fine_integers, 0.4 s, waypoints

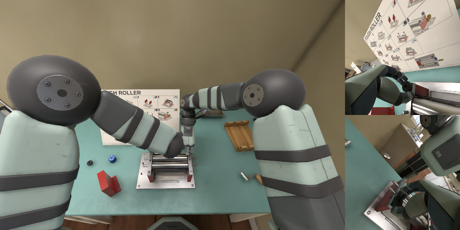R 423 -78 979, 1 0 -100, -100 9 0, 28, tips 12 19 105, 20 60 105, 5 60 105, -9 34 55. L 423 85 979, 0 1 -100, -71 -70 0, 27, tips 13 -19 104, 20 -59 106, 5 -59 105, -8 -34 55. Base. Camera 136 -2 1481, 70 -1 -72, -2 -100 0
42326,-7841,97861,-21126,23160,-9,2775,1231,1927,10472,1978,5953,10536,541,5969,10499,-860,3380,5531,42290,8548,97950,-28915,12151,54,2729,1260,-1946,10444,1989,-5926,10554,496,-5944,10544,-810,-3415,5513,0,0,0

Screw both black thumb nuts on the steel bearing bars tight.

42334,-7906,97823,-20997,23294,-27,2209,1231,2377,10472,1978,5553,10536,541,5619,10499,-860,3398,5516,42302,8635,97928,-28862,12302,89,2206,1260,-2296,10444,1990,-5476,10554,496,-5544,10544,-808,-3416,5449,0,-14,-2
